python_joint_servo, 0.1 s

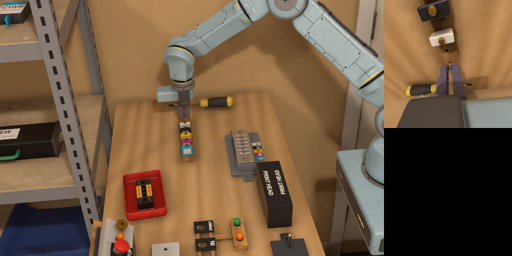R joints 42 48 28 82 -44 65 -115, 597 -257 905, 0 0 -100, 100 0 0, 7. Torso joints 496. Base. Camera 592 1047 1755, -1 -82 -57, -100 5 -7
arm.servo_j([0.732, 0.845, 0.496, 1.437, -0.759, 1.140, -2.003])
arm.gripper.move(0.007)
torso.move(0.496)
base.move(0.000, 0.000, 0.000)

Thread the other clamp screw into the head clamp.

arm.servo_j([0.750, 0.773, 0.516, 1.492, -0.745, 1.160, -2.028])
arm.gripper.move(0.000)
